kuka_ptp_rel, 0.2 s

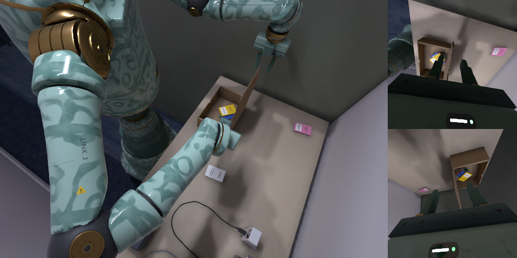R joints 12 77 -35 129 83 -49 3, 364 -262 211, 36 47 -80, -80 60 -1, 66. L joints 65 -13 -33 43 72 -128 -48, 558 -2 236, -3 -5 -100, 80 -60 1, 40. Torso joints 446. Base. Camera 227 -551 765, 5 49 -87, 99 -10 1

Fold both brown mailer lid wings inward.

R: PTP_REL {A1 0.40, A2 -1.25, A3 -0.32, A4 -0.58, A5 -0.38, A6 -0.89, A7 0.14}
R: GRIP(36.1)
L: PTP_REL {A1 -0.15, A2 0.01, A3 -0.26, A4 -0.44, A5 -0.42, A6 0.82, A7 -0.62}
L: GRIP(36.0)
